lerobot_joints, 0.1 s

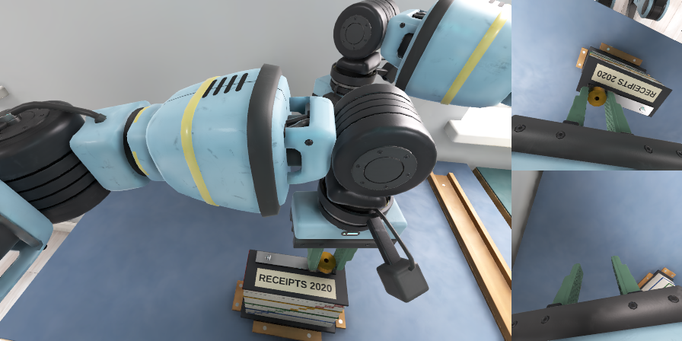R joints 132 25 -93 73 98 -93 -78, 616 -154 922, 0 2 -100, -81 -59 -1, 45. L joints 122 -3 -82 97 91 -98 100, 385 -99 899, 0 0 -100, 0 100 0, 26. Torso joints 326. Base. Head 0 44. Camera 222 -1 1230, 72 0 -69, 0 -100 0
{"right_j1.pos": 131.8, "right_j2.pos": 24.9, "right_j3.pos": -92.8, "right_j4.pos": 72.9, "right_j5.pos": 98.2, "right_j6.pos": -92.6, "right_j7.pos": -78.2, "right_grip.pos": 41, "left_j1.pos": 122.4, "left_j2.pos": -2.7, "left_j3.pos": -81.7, "left_j4.pos": 97.3, "left_j5.pos": 91.0, "left_j6.pos": -98.0, "left_j7.pos": 99.9, "left_grip.pos": 24, "t1.pos": 325.9, "forward.pos": 0.0, "left.pos": 0.0, "turn_left.pos": 0.0, "pan.pos": -0.1, "tilt.pos": 44.0}

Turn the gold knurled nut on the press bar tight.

{"right_j1.pos": 131.8, "right_j2.pos": 24.9, "right_j3.pos": -92.9, "right_j4.pos": 72.9, "right_j5.pos": 98.2, "right_j6.pos": -92.6, "right_j7.pos": -78.1, "right_grip.pos": 41, "left_j1.pos": 122.1, "left_j2.pos": -2.6, "left_j3.pos": -81.4, "left_j4.pos": 97.5, "left_j5.pos": 90.8, "left_j6.pos": -98.3, "left_j7.pos": 70.7, "left_grip.pos": 16, "t1.pos": 326.1, "forward.pos": 0.0, "left.pos": 0.0, "turn_left.pos": 0.0, "pan.pos": -0.1, "tilt.pos": 44.0}
